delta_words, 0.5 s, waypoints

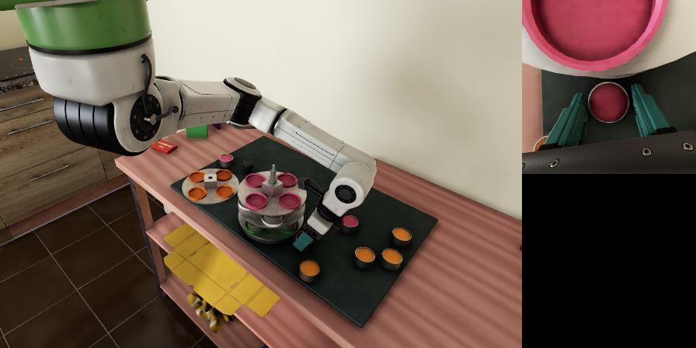R 131 644 601, -32 93 20, 54 1 84, 56. Base. Camera 684, 1 59 80, 100 -2 0

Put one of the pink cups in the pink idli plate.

R up 2 near 1 tipaway 0 close 16 B500500500
